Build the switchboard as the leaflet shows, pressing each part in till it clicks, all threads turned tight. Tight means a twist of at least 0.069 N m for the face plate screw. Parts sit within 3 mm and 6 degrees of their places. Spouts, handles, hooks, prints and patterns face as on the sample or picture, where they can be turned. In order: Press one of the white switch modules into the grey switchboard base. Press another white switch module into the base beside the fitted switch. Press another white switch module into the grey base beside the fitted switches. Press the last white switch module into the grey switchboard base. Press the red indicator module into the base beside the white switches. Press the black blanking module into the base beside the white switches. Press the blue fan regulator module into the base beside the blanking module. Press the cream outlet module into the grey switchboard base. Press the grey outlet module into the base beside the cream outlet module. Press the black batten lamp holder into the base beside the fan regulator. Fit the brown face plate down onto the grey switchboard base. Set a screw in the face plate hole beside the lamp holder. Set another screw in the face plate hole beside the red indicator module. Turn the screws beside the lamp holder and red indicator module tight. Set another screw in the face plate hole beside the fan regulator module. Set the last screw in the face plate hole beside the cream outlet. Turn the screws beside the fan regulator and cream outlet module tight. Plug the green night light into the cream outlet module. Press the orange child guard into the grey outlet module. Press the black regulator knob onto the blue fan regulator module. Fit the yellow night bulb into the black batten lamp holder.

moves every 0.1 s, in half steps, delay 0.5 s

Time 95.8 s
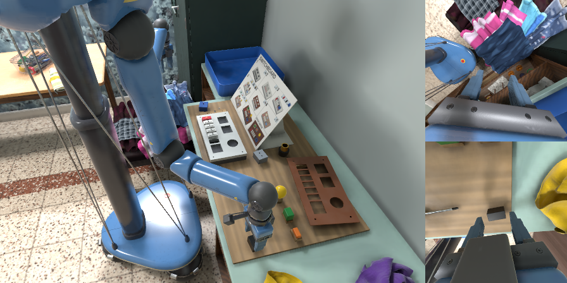C544 R529706349500600500533500406058e462654393 L433692588500600500560500580054e423656512

R498518499
R498522499
R500520500
R500516500
R500508500
hold
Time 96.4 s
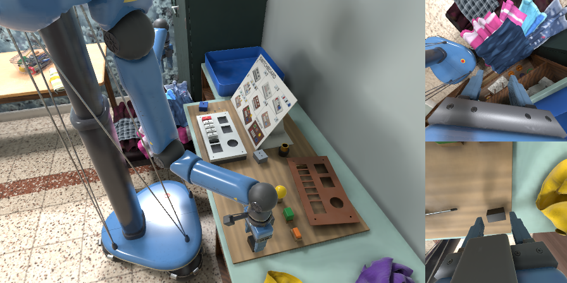C544 R529708349500600500533500406058e462654393 L433692588500600500560500580054e423656512

hold
R500500500500500500460
R500500500500500500460
R500500500500500500460
R500500500500500500460
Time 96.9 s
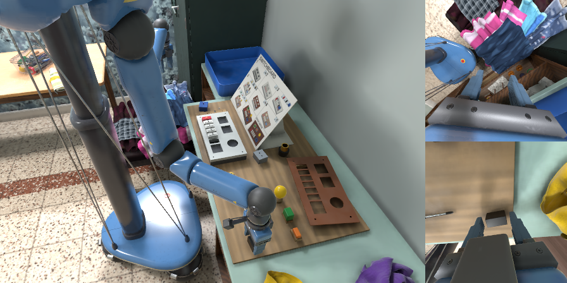C544 R528712349500600500533500406058e462654393 L433692588500600500560500580054e423656512

R500500500500500500460
R500500500500500500490
R500500500500500500490
R500500500500500500490
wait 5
R499482502500498500500
R497464508500496500500
R491454533500488500500
R484454560500478500500
R477466581500470500500
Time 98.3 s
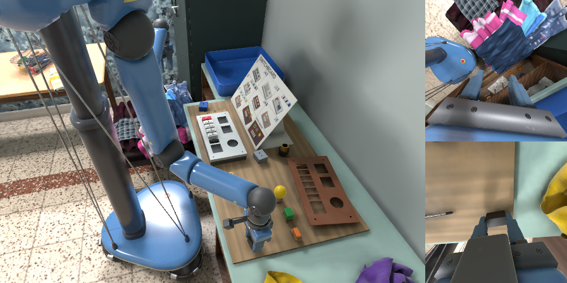C544 R528712349500600500533500406042e462654393 L433692588500600500560500580054e423656512

R473478594502464501500
R471488598502464501500
R473492599502464501500
R473494599502462501500
R473494599500462500500
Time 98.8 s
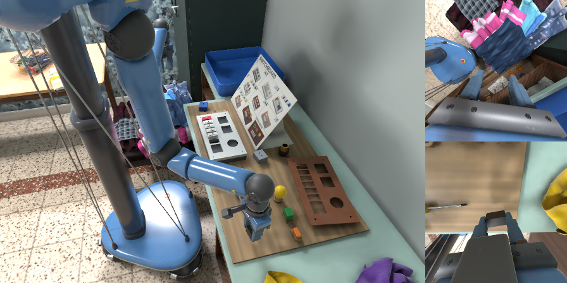C544 R526702358501600499545499411042e456655399 L433692588500600500560500580054e423656512

R473492599500464500500
R473492599502464501500
R473494599502462501500
R473494599502464501500
R473492599502464501500
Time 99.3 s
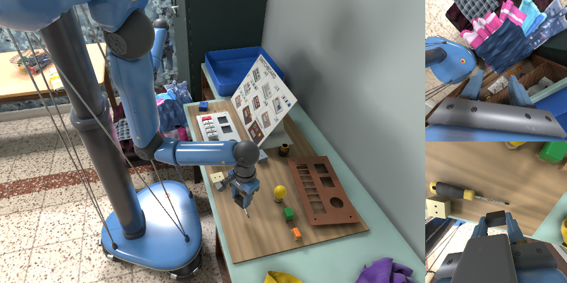C544 R519699383500600500571500429042e444656404 L433692588500600500560500580054e423656512

R473492599502462501500
R473494599502462501500
R473492599502464501500
R473492599502464501500
R475494599502464501500
